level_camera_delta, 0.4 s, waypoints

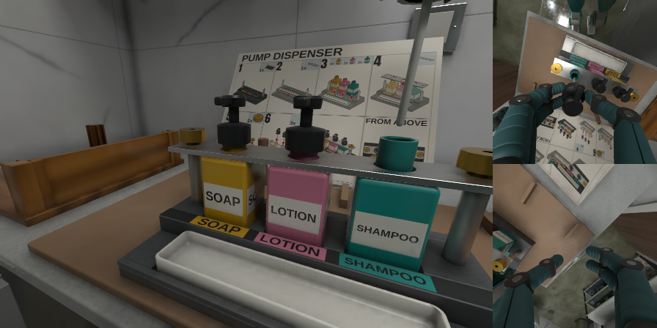R 310 -19 235, 0 100 1, 94 0 35, 33, tips 0 -26 145, 12 24 146, -12 24 147. L 110 -74 163, 1 100 0, -99 1 11, 25, tips 0 21 145, 12 -21 146, -12 -21 146. Base. Head 4 17. Camera 167, 0 30 95, 100 0 0

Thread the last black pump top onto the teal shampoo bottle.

R500500500500500500499t500500500i500500500m500499500 L499541499500500501485t500491497i500509497m500506498 B500500500
